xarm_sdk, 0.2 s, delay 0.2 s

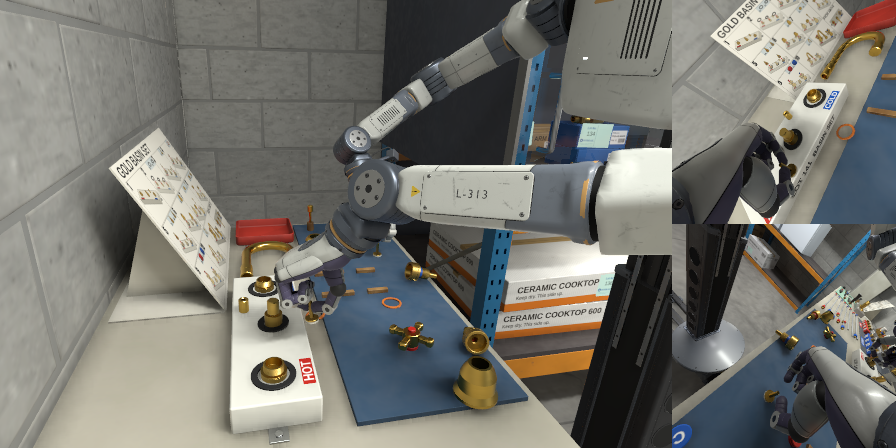R 397 -267 47, 0 0 -100, -26 97 0, 11, tips 17 29 106, 18 65 108, 6 43 74, -10 40 66, -21 39 59. L 602 62 82, 0 -1 -100, -87 50 0, 0, tips 17 -36 106, 20 -53 108, 7 -44 67, -10 -41 60, -21 -40 54. Base. Camera 680 586 416, -20 -92 -35, -98 21 2
right.set_servo_cartesian([396.9, -266.8, 47.0, 179.9, -0.1, -165.0])
right.set_gripper_position(95)
right.move_thumb(17.3, 28.7, 106.2)
right.move_index(17.7, 65.5, 107.8)
right.move_middle(6.3, 43.4, 74.2)
right.move_ring(-9.9, 40.3, 66.1)
right.move_little(-20.7, 39.2, 59.5)
left.set_servo_cartesian([601.9, 61.6, 81.9, -179.9, -0.3, -119.9])
left.set_gripper_position(0)
left.move_thumb(17.3, -36.3, 105.9)
left.move_index(19.6, -53.2, 108.2)
left.move_middle(6.6, -43.6, 67.3)
left.move_ring(-9.7, -41.2, 59.8)
left.move_little(-21.3, -39.9, 53.9)
base.move(0.0, 0.0, 0.0)

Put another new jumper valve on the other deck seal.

right.set_servo_cartesian([396.9, -267.1, 47.0, 179.9, -0.1, -165.0])
right.set_gripper_position(93)
right.move_thumb(17.2, 27.9, 106.0)
right.move_index(17.7, 65.4, 107.1)
right.move_middle(6.3, 43.5, 74.4)
right.move_ring(-10.0, 40.4, 66.3)
right.move_little(-20.3, 39.1, 59.5)
left.set_servo_cartesian([655.5, 128.2, 77.6, -179.8, -0.2, -119.9])
left.move_thumb(17.9, -38.9, 105.0)
left.move_index(19.9, -50.5, 106.8)
left.move_middle(6.6, -43.6, 67.7)
left.move_ring(-9.9, -41.4, 59.7)
left.move_little(-20.9, -39.9, 53.7)
